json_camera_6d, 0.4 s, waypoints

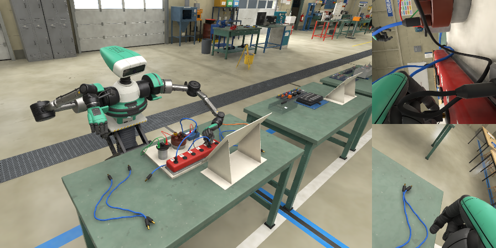R -388 52 1113, -2 88 48, 52 42 -74, 16, tips 15 25 124, 16 68 125, 6 44 74, -10 40 66, -21 39 60. L 150 124 1490, 9 88 -47, 94 8 34, 0, tips 4 -42 121, 15 -63 127, 7 -45 63, -10 -43 56, -22 -42 51. Base. Camera 917, 4 -88 -48
{"right": {"position": [-0.388, 0.052, 1.113], "rotation": [0.853, -0.236, 0.466, 0.522, 0.419, -0.743], "gripper": 0.016, "thumb": [0.015, 0.025, 0.124], "index": [0.016, 0.068, 0.125], "middle": [0.006, 0.044, 0.074], "ring": [-0.010, 0.040, 0.066], "little": [-0.021, 0.039, 0.060]}, "left": {"position": [0.150, 0.124, 1.490], "rotation": [-0.335, 0.475, 0.814, 0.938, 0.084, 0.337], "gripper": 0.000, "thumb": [0.004, -0.042, 0.121], "index": [0.015, -0.063, 0.127], "middle": [0.007, -0.045, 0.063], "ring": [-0.010, -0.043, 0.056], "little": [-0.022, -0.042, 0.051]}, "base": [0.000, 0.000, 0.000]}

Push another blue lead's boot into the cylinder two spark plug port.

{"right": {"position": [-0.386, 0.053, 1.112], "rotation": [0.848, -0.239, 0.473, 0.530, 0.421, -0.736], "gripper": 0.015, "thumb": [0.015, 0.026, 0.124], "index": [0.015, 0.068, 0.125], "middle": [0.006, 0.044, 0.074], "ring": [-0.010, 0.040, 0.066], "little": [-0.021, 0.039, 0.060]}, "left": {"position": [0.151, 0.139, 1.498], "rotation": [-0.353, 0.456, 0.817, 0.927, 0.050, 0.372], "gripper": 0.000, "thumb": [0.019, -0.074, 0.105], "index": [0.024, -0.019, 0.103], "middle": [0.007, -0.045, 0.063], "ring": [-0.010, -0.043, 0.057], "little": [-0.021, -0.041, 0.051]}, "base": [0.000, 0.000, 0.000]}
